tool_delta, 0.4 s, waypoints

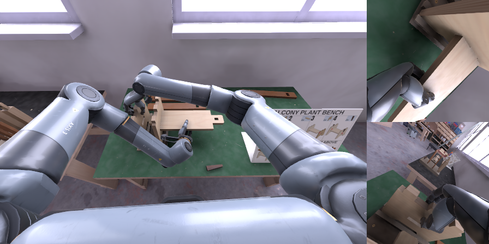R -232 471 402, 0 100 0, -100 0 -2, 31, tips 17 26 123, 26 72 124, 6 74 124, -15 76 121. L 16 547 385, 24 -4 97, 7 -100 -6, 12, tips 17 -32 123, 25 -61 124, 6 -60 124, -14 -59 121. Base. Camera 1442, 0 81 59, 100 0 0

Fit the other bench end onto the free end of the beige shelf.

R501500505500500500505t500496501i500500500m500498500r500497500 L500501500500500500488t501474490i499515495m500510495r500504499 B500500500
